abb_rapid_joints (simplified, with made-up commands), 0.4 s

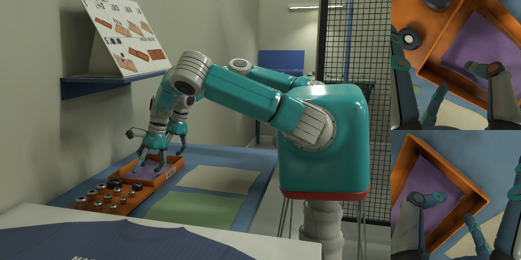R joints 109 33 -98 80 -82 67 74, 567 -67 71, 24 0 -97, -96 12 -24, 39, tips 0 -26 123, 96 0 109, 0 26 123, -92 0 112. L joints 117 41 -115 88 -72 55 54, 563 139 71, 23 0 -97, 96 -14 23, 38, tips 0 26 123, 93 0 111, 0 -26 123, -96 0 108. Torso joints 314. Base. Camera -11 1328 488, 32 -92 -22, -95 -32 -1
T_ROB_R: MoveAbsJ [108.5,33.2,-98.2,79.6,-82.2,66.6,74.3], v10, fine, tool0;
T_ROB_R: g_MoveTo 38.7;
T_ROB_R: Set_thumb [0.0,-26.2,123.0];
T_ROB_R: Set_index [95.8,0.0,108.9];
T_ROB_R: Set_middle [0.0,25.9,122.8];
T_ROB_R: Set_ring [-92.2,0.0,112.1];
T_ROB_L: MoveAbsJ [117.4,41.4,-115.5,87.9,-71.7,54.5,53.6], v10, fine, tool0;
T_ROB_L: g_MoveTo 38.4;
T_ROB_L: Set_thumb [0.0,26.1,123.3];
T_ROB_L: Set_index [93.1,0.0,111.3];
T_ROB_L: Set_middle [0.0,-25.6,123.1];
T_ROB_L: Set_ring [-96.5,0.0,108.3];
Set_torso [313.6];
Set_base [0.0,0.0,0.0];

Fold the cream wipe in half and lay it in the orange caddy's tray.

T_ROB_R: MoveAbsJ [108.3,35.5,-97.4,82.7,-79.7,68.4,73.4], v60, fine, tool0;
T_ROB_R: g_MoveTo 41.2;
T_ROB_R: Set_thumb [0.0,-26.9,122.9];
T_ROB_R: Set_index [96.1,0.0,108.6];
T_ROB_R: Set_middle [0.0,27.4,122.9];
T_ROB_R: Set_ring [-96.1,0.0,108.1];
T_ROB_L: MoveAbsJ [117.8,40.7,-114.6,88.7,-68.9,57.2,54.5], v50, fine, tool0;
T_ROB_L: g_MoveTo 40.6;
T_ROB_L: Set_thumb [0.0,26.8,123.2];
T_ROB_L: Set_index [96.0,0.0,108.5];
T_ROB_L: Set_middle [0.0,-27.0,123.1];
T_ROB_L: Set_ring [-96.5,0.0,108.5];
